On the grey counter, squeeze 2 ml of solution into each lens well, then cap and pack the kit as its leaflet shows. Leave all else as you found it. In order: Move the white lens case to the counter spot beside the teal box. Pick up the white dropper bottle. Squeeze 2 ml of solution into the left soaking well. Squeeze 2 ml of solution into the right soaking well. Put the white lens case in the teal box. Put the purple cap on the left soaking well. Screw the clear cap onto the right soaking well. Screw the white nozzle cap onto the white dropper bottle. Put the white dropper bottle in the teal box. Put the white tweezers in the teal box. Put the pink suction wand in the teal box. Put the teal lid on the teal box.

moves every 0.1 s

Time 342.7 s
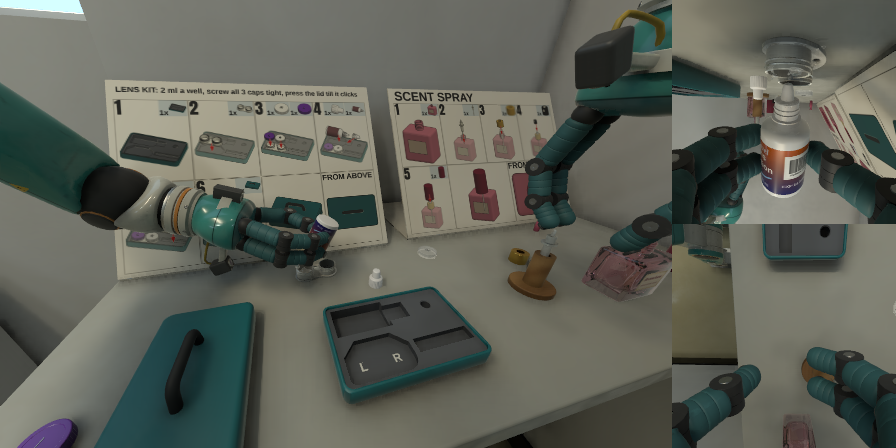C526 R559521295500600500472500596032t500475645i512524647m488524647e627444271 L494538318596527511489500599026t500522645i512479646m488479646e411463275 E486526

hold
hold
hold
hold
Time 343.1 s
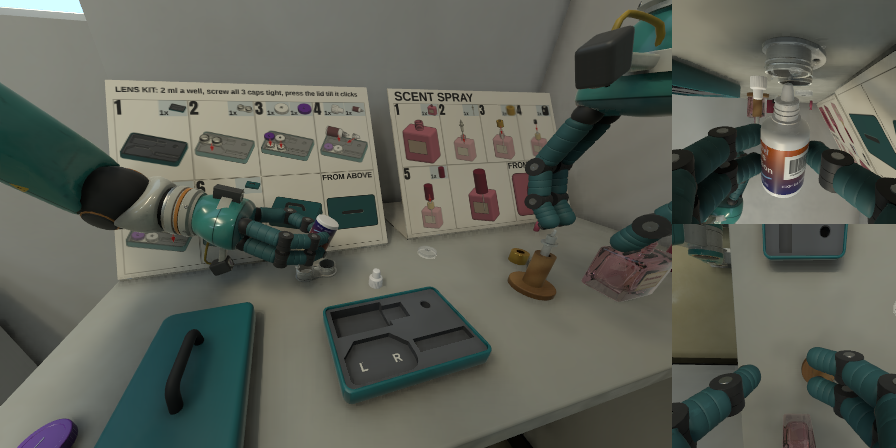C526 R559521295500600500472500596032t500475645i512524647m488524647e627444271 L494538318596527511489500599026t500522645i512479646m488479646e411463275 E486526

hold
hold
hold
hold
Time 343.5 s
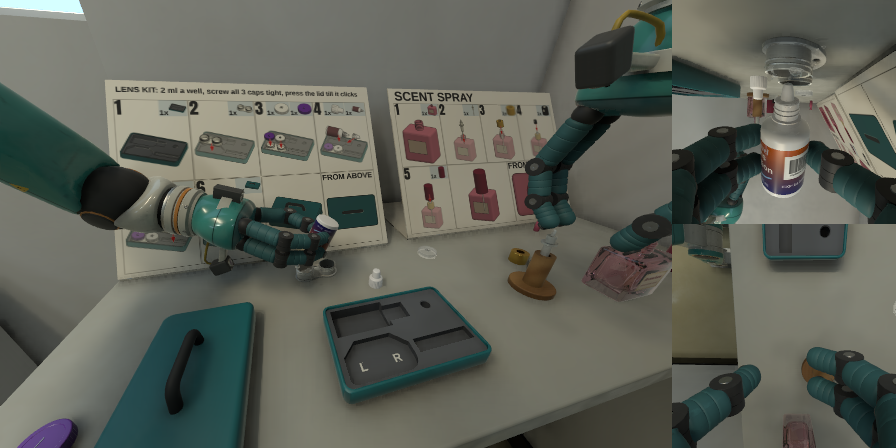C526 R559521295500600500472500596032t500475645i512524647m488524647e627444271 L494538318596527511489500599026t500522645i512479646m488479646e411463275 E486526

hold
hold
hold
hold
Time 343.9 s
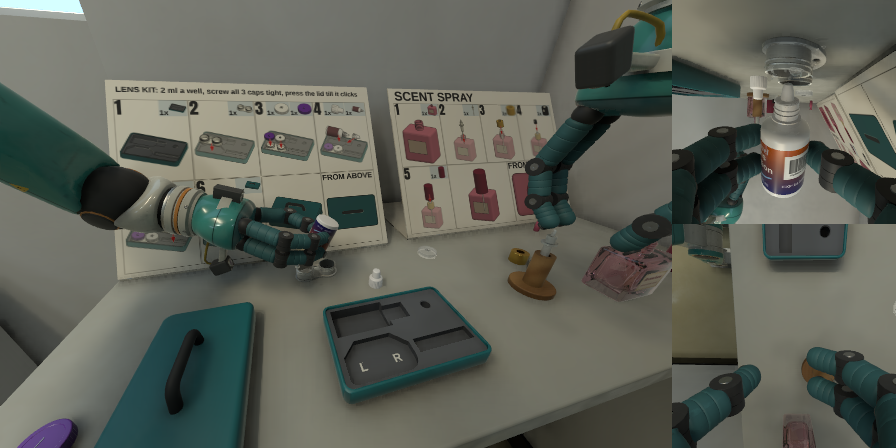C526 R559521295500600500472500596032t500475645i512524647m488524647e627444271 L494538318596527511489500599026t500522645i512479646m488479646e411463275 E486526

hold
hold
hold
hold
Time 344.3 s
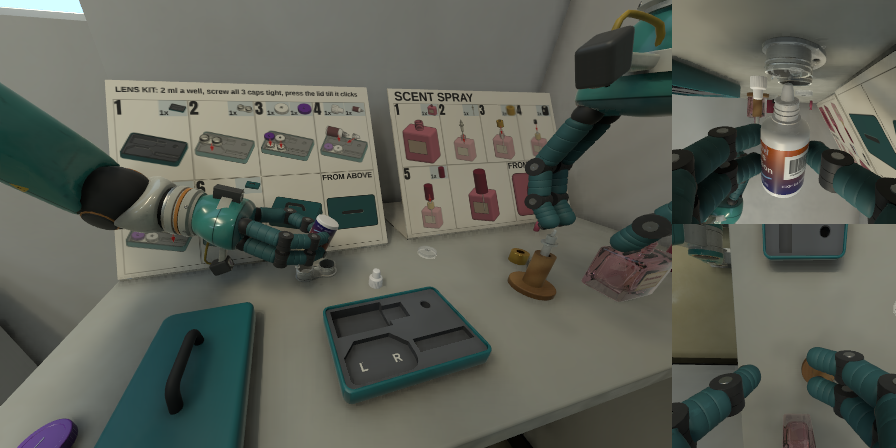C526 R559521295500600500472500596032t500475645i512524647m488524647e627444271 L494538318596527511489500599026t500522645i512479646m488479646e411463275 E486526

hold
hold
hold
hold
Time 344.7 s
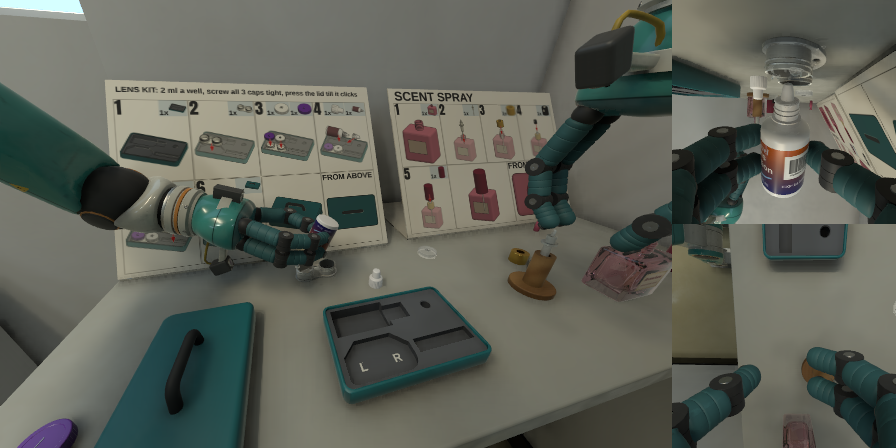C526 R559521295500600500472500596032t500475645i512524647m488524647e627444271 L494538318596527511489500599026t500522645i512479646m488479646e411463275 E486526

hold
hold
hold
hold
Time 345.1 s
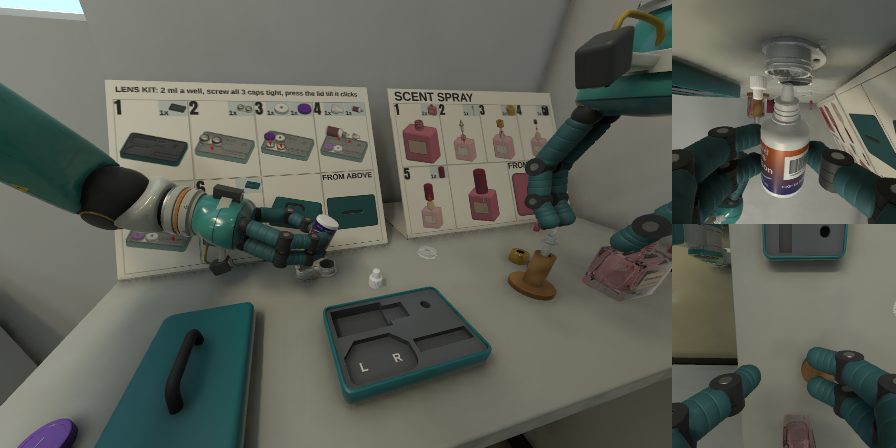C526 R559521295500600500472500596032t500475645i512524647m488524647e627444271 L494538318596527511489500599026t500522645i512479646m488479646e411463275 E486526

hold
hold
hold
hold
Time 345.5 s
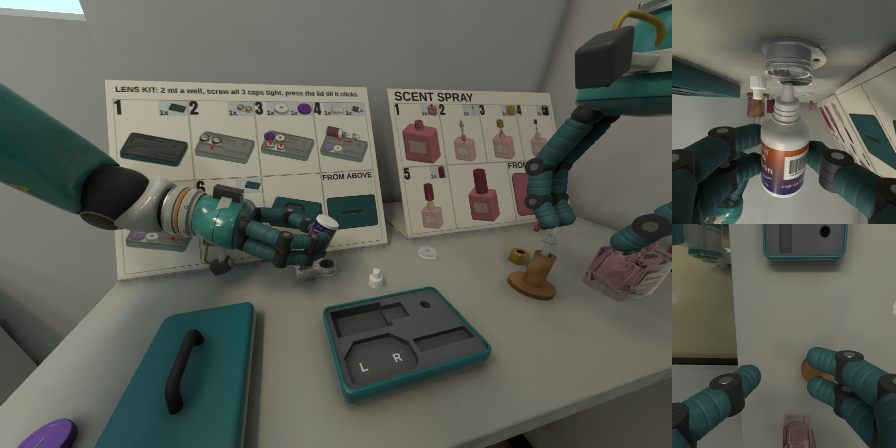C526 R559521295500600500472500596032t500475645i512524647m488524647e627444271 L494538318596527511489500599026t500522645i512479646m488479646e411463275 E486526

hold
hold
hold
hold
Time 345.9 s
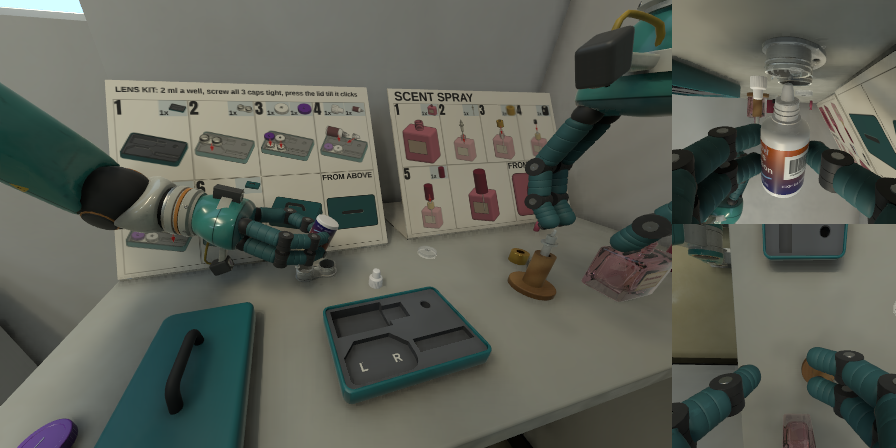C526 R559521295500600500472500596032t500475645i512524647m488524647e627444271 L494538318596527511489500599026t500522645i512479646m488479646e411463275 E486526

hold
hold
hold
hold
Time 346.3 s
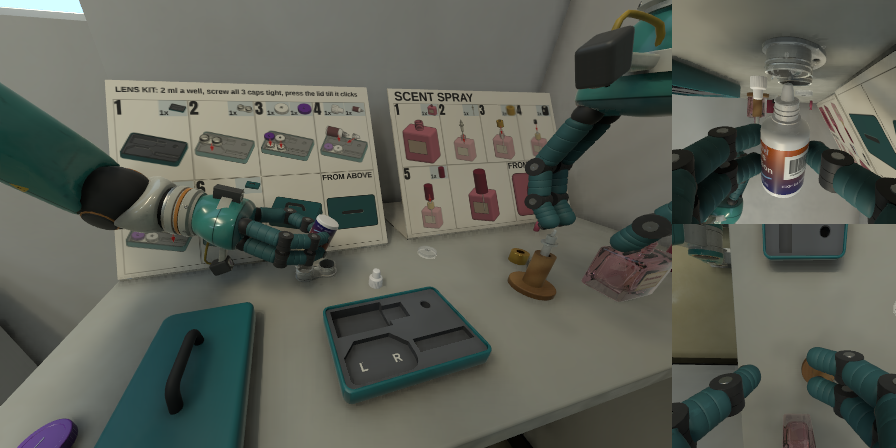C526 R559521295500600500472500596032t500475645i512524647m488524647e627444271 L494538318596527511489500599026t500522645i512479646m488479646e411463275 E486526

hold
hold
hold
hold
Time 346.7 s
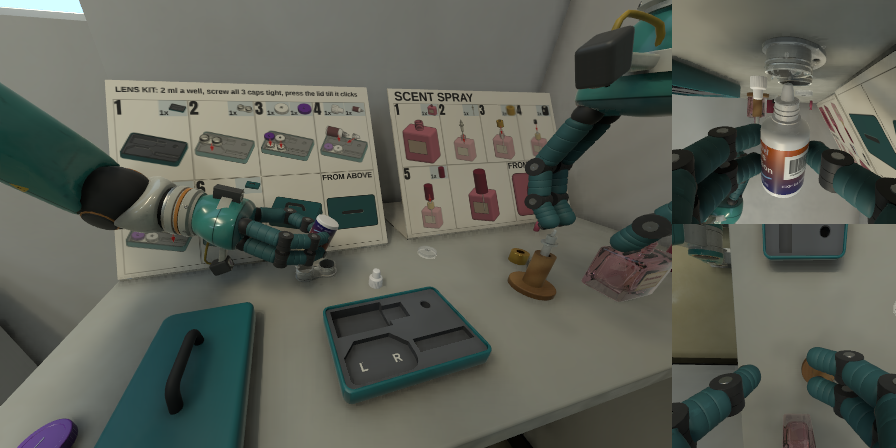C526 R559521295500600500472500596032t500475645i512524647m488524647e627444271 L494538318596527511489500599026t500522645i512479646m488479646e411463275 E486526

hold
hold
hold
hold
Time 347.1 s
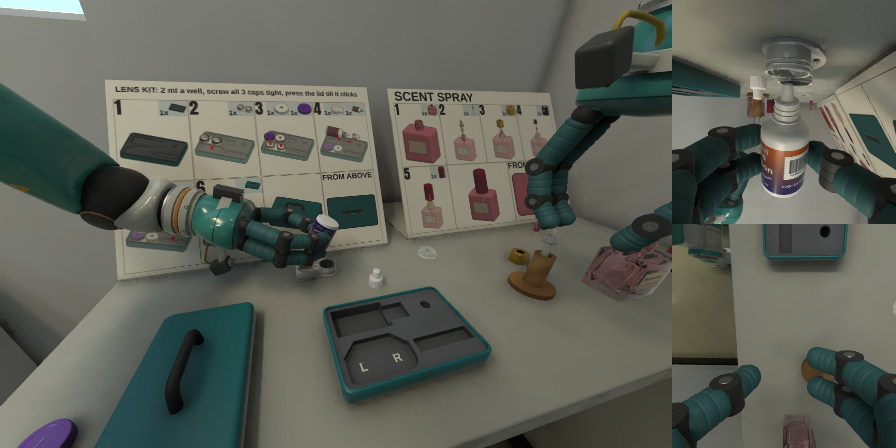C526 R559521295500600500472500596032t500475645i512524647m488524647e627444271 L494538318596527511489500599026t500522645i512479646m488479646e411463275 E486526

hold
hold
hold
hold
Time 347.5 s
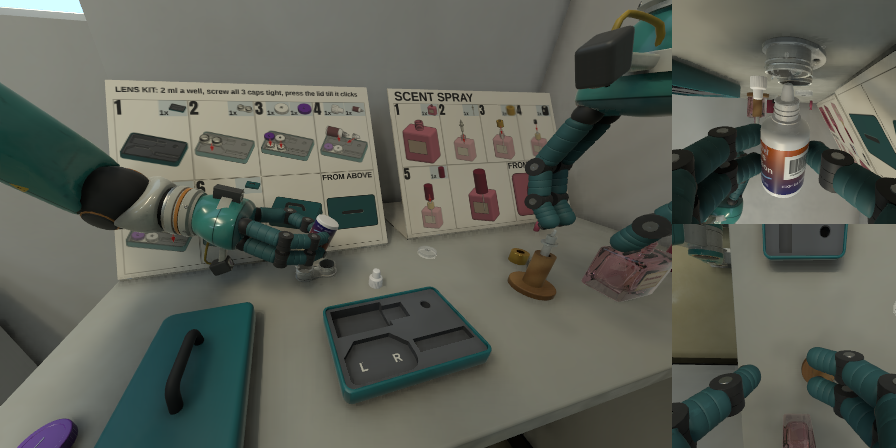C526 R559521295500600500472500596032t500475645i512524647m488524647e627444271 L494538318596527511489500599026t500522645i512479646m488479646e411463275 E486526

hold
hold
hold
hold
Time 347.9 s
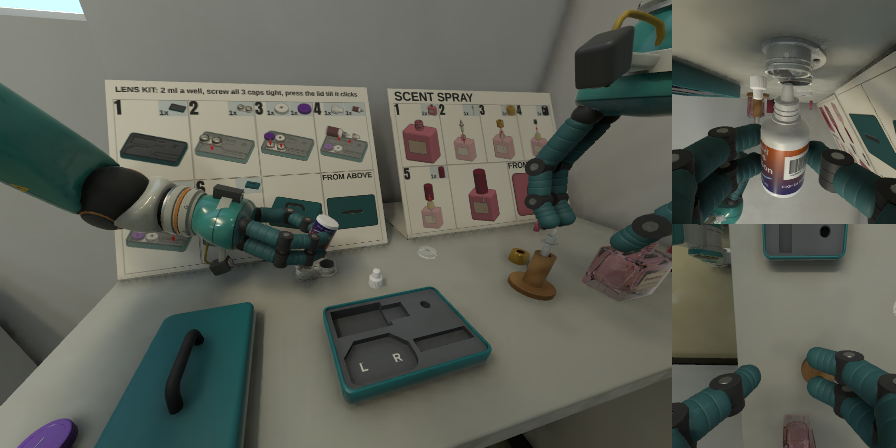C526 R559521295500600500472500596032t500475645i512524647m488524647e627444271 L494538318596527511489500599026t500522645i512479646m488479646e411463275 E486526

hold
hold
hold
hold
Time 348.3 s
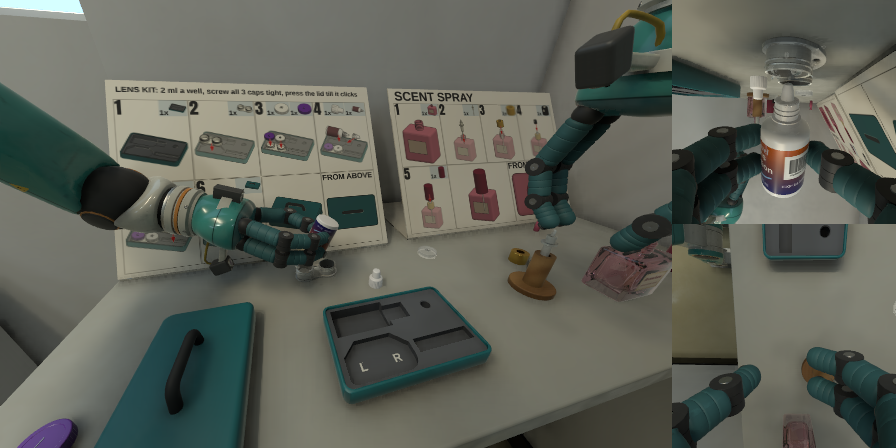C526 R559521295500600500472500596032t500475645i512524647m488524647e627444271 L494538318596527511489500599026t500522645i512479646m488479646e411463275 E486526

hold
hold
hold
hold
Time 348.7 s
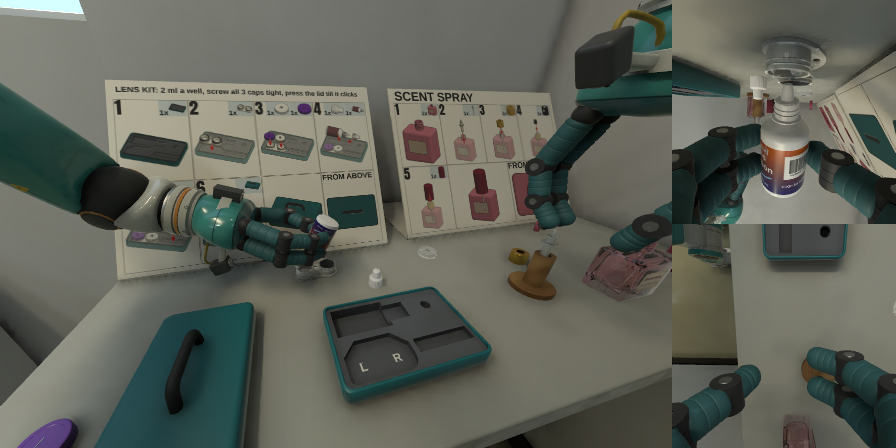C526 R559521295500600500472500596032t500475645i512524647m488524647e627444271 L494538318596527511489500599026t500522645i512479646m488479646e411463275 E486526

hold
hold
hold
hold
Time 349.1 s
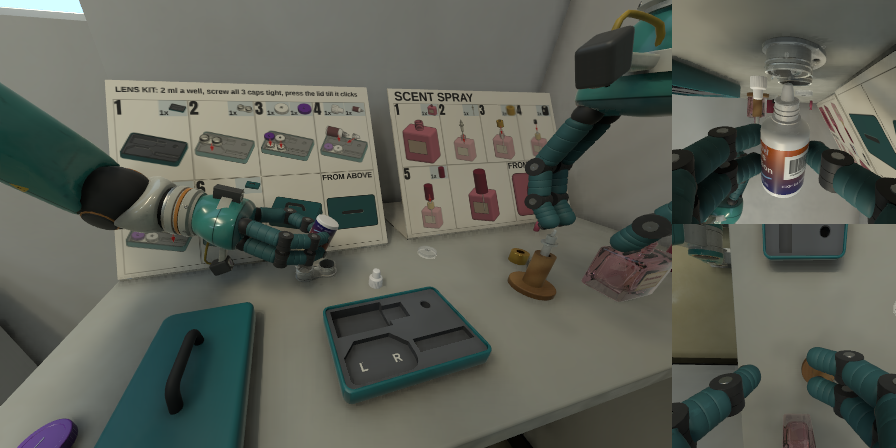C526 R559521295500600500472500596032t500475645i512524647m488524647e627444271 L494538318596527511489500599026t500522645i512479646m488479646e411463275 E486526

hold
hold
hold
hold
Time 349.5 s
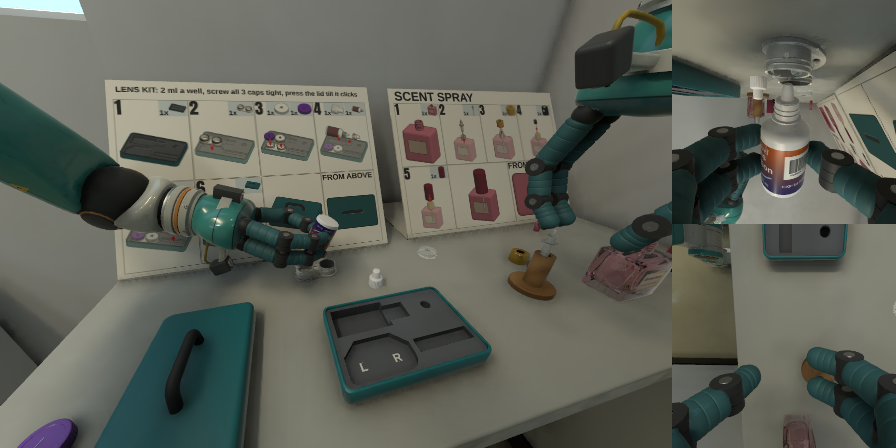C526 R559521295500600500472500596032t500475645i512524647m488524647e627444271 L494538318596527511489500599026t500522645i512479646m488479646e411463275 E486526

hold
hold
hold
hold
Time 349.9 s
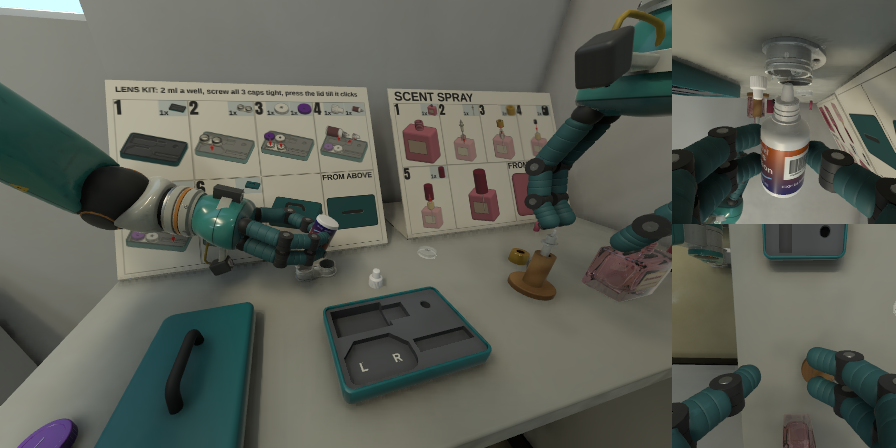C526 R559521295500600500472500596032t500475645i512524647m488524647e627444271 L494538318596527511489500599026t500522645i512479646m488479646e411463275 E486526

hold
hold
hold
hold
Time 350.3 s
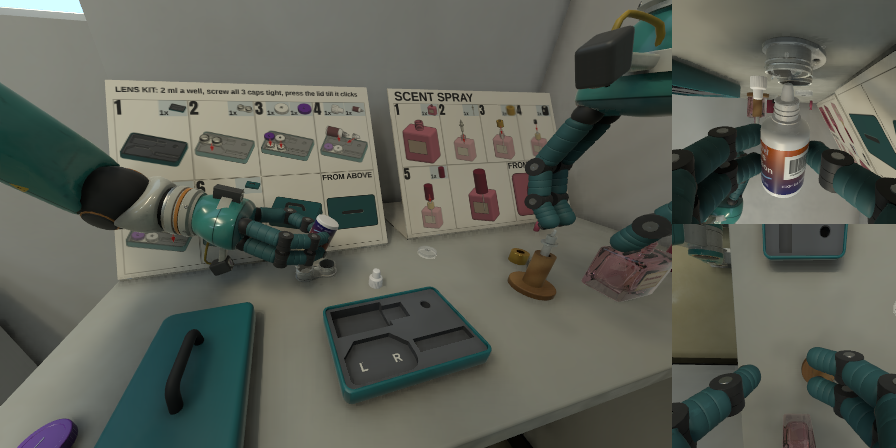C526 R559521295500600500472500596032t500475645i512524647m488524647e627444271 L494538318596527511489500599026t500522645i512479646m488479646e411463275 E486526

hold
hold
hold
hold
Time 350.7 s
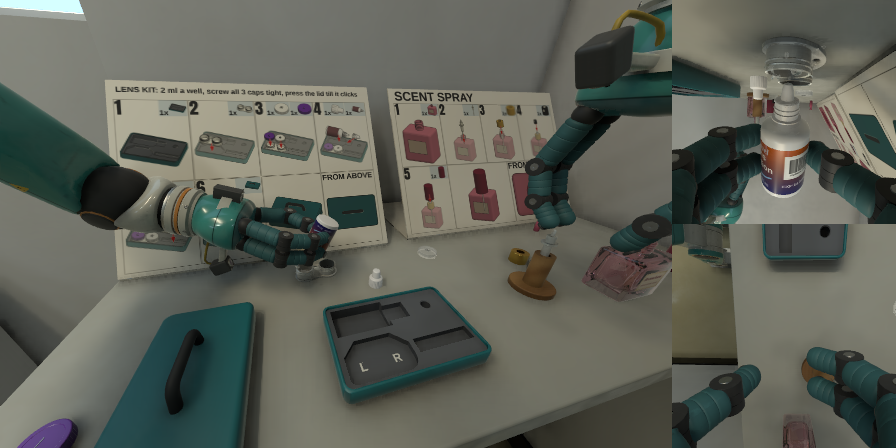C526 R559521295500600500472500596032t500475645i512524647m488524647e627444271 L494538318596527511489500599026t500522645i512479646m488479646e411463275 E486526

hold
hold
hold
hold
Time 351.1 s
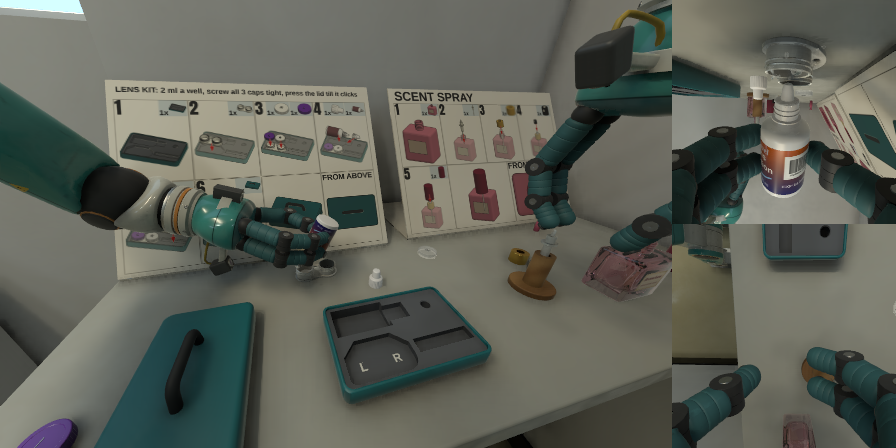C526 R559521295500600500472500596032t500475645i512524647m488524647e627444271 L494538318596527511489500599026t500522645i512479646m488479646e411463275 E486526

hold
hold
hold
hold
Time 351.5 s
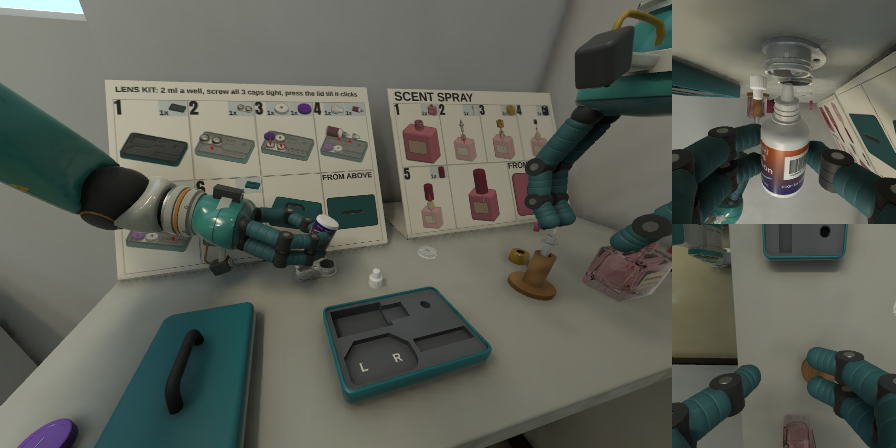C526 R559521295500600500472500596032t500475645i512524647m488524647e627444271 L494538318596527511489500599026t500522645i512479646m488479646e411463275 E486526

hold
hold
hold
hold
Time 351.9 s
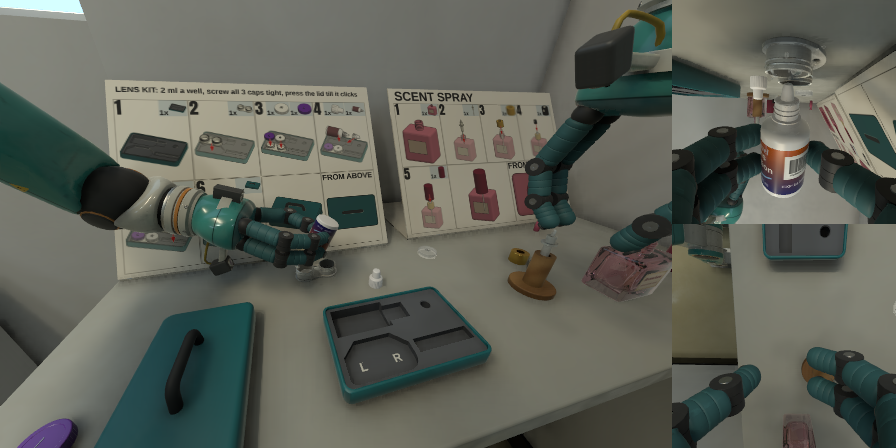C526 R559521295500600500472500596032t500475645i512524647m488524647e627444271 L494538318596527511489500599026t500522645i512479646m488479646e411463275 E486526

hold
hold
hold
hold
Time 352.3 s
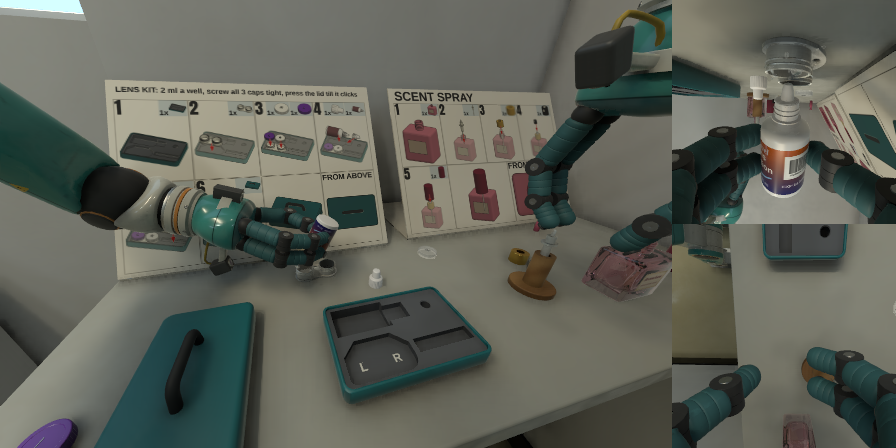C526 R559521295500600500472500596032t500475645i512524647m488524647e627444271 L494538318596527511489500599026t500522645i512479646m488479646e411463275 E486526

hold
hold
hold
hold
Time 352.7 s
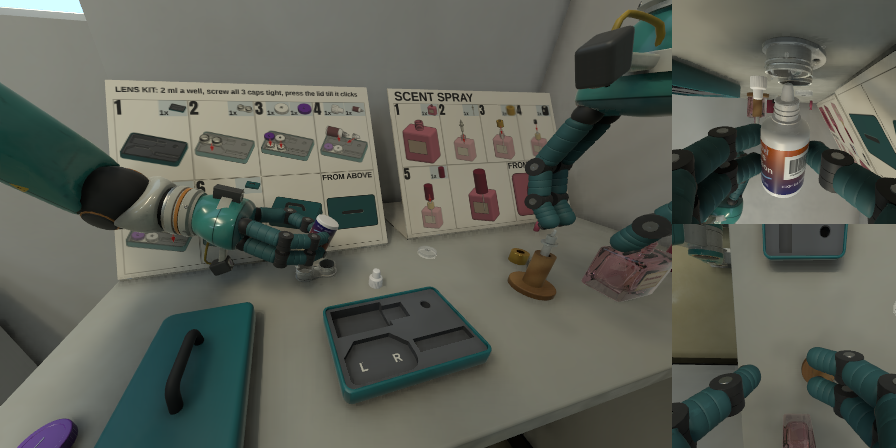C526 R559521295500600500472500596032t500475645i512524647m488524647e627444271 L494538318596527511489500599026t500522645i512479646m488479646e411463275 E486526

hold
hold
hold
hold
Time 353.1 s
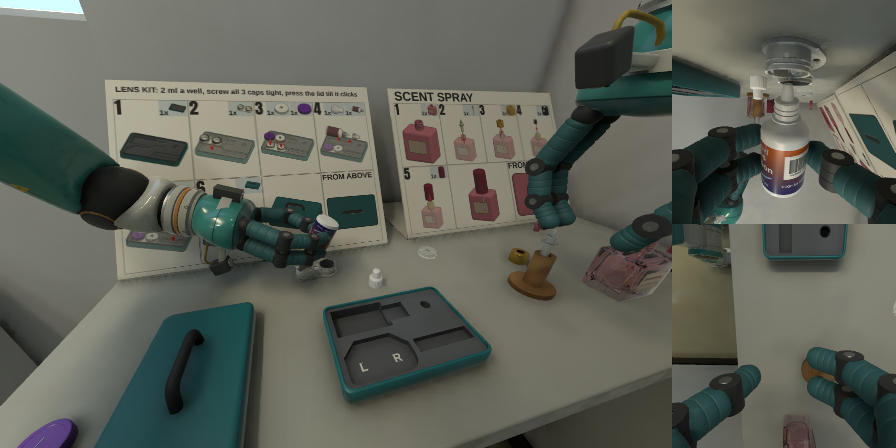C526 R559521295500600500472500596032t500475645i512524647m488524647e627444271 L494538318596527511489500599026t500522645i512479646m488479646e411463275 E486526

hold
hold
hold
hold
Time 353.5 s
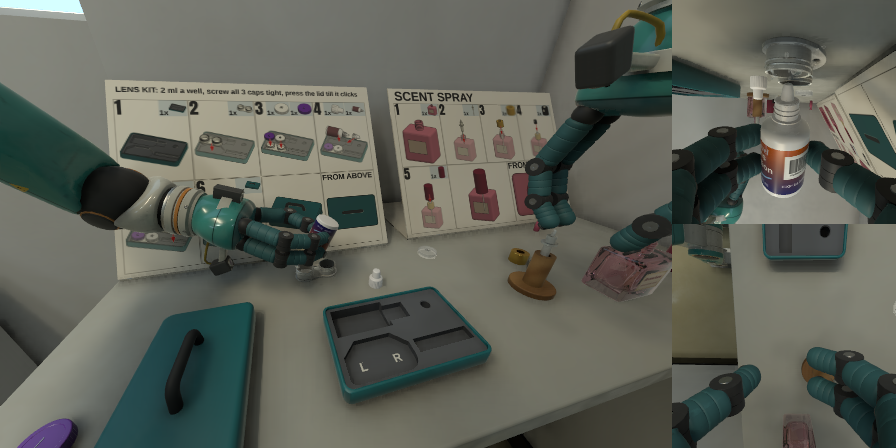C526 R559521295500600500472500596032t500475645i512524647m488524647e627444271 L494538318596527511489500599026t500522645i512479646m488479646e411463275 E486526

hold
hold
hold
hold
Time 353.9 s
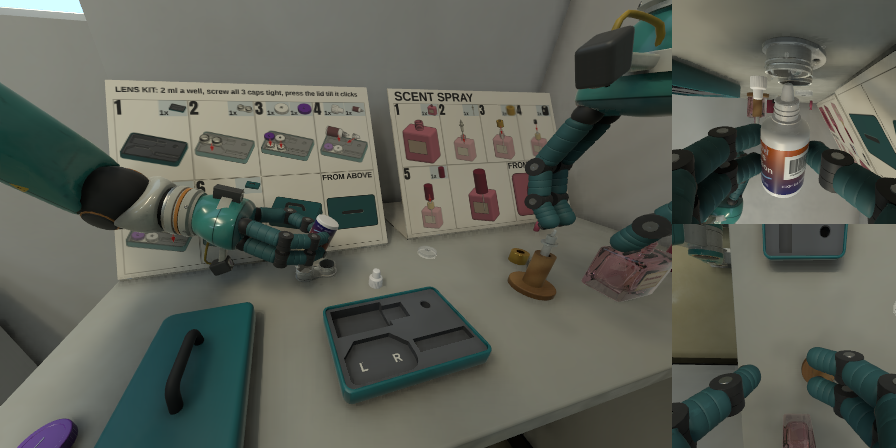C526 R559521295500600500472500596032t500475645i512524647m488524647e627444271 L494538318596527511489500599026t500522645i512479646m488479646e411463275 E486526

hold
hold
hold
hold
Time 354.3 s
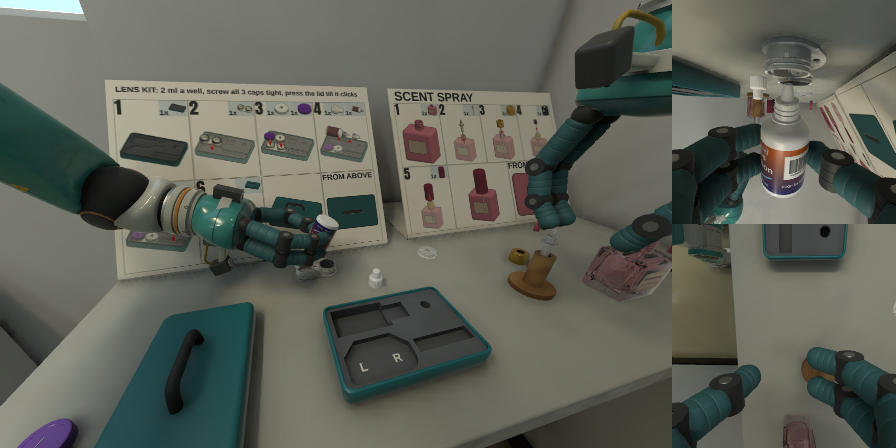C526 R559521295500600500472500596032t500475645i512524647m488524647e627444271 L494538318596527511489500599026t500522645i512479646m488479646e411463275 E486526

hold
hold
hold
hold
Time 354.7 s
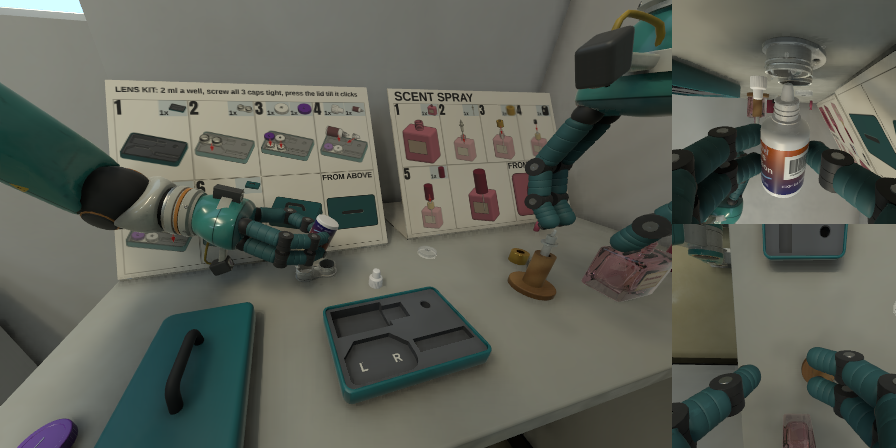C526 R559521295500600500472500596032t500475645i512524647m488524647e627444271 L494538318596527511489500599026t500522645i512479646m488479646e411463275 E486526

hold
hold
hold
hold
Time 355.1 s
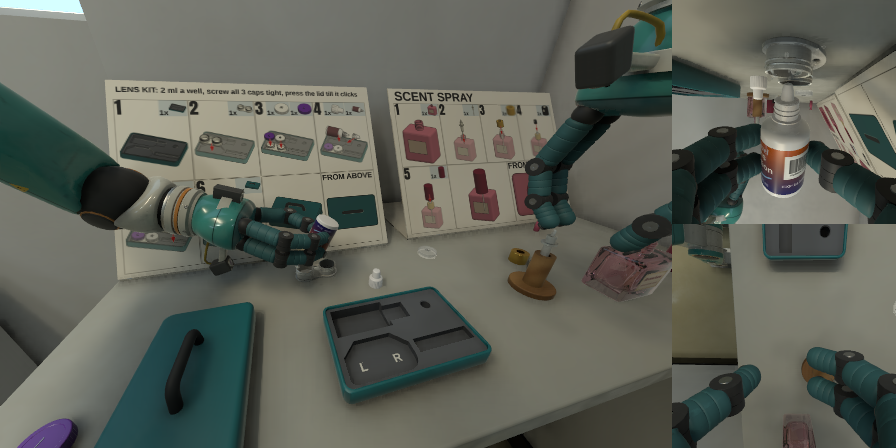C526 R559521295500600500472500596032t500475645i512524647m488524647e627444271 L494538318596527511489500599026t500522645i512479646m488479646e411463275 E486526

hold
hold
hold
hold
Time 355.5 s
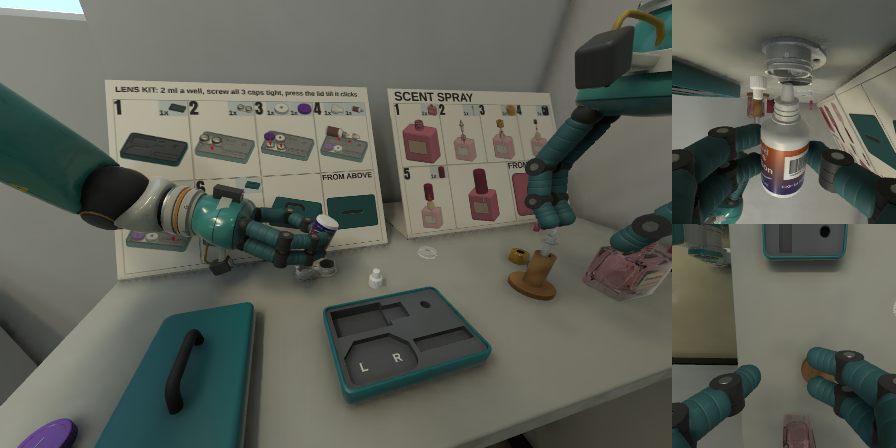C526 R559521295500600500472500596032t500475645i512524647m488524647e627444271 L494538318596527511489500599026t500522645i512479646m488479646e411463275 E486526

hold
hold
hold
hold
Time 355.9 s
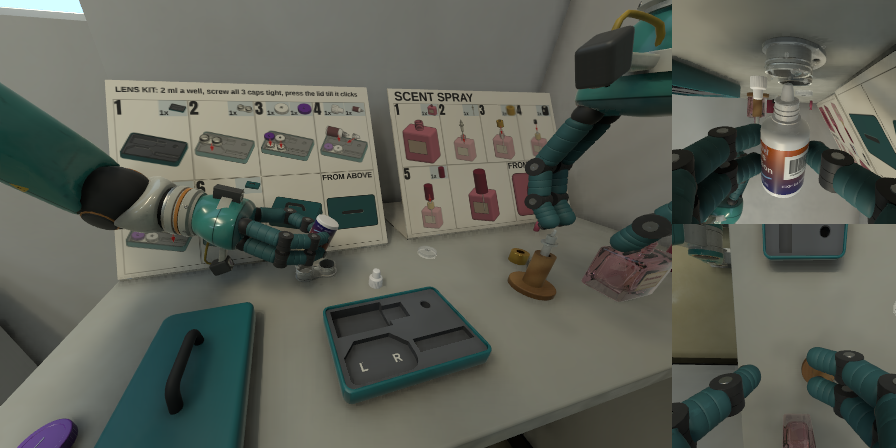C526 R559521295500600500472500596032t500475645i512524647m488524647e627444271 L494538318596527511489500599026t500522645i512479646m488479646e411463275 E486526

hold
hold
hold
hold
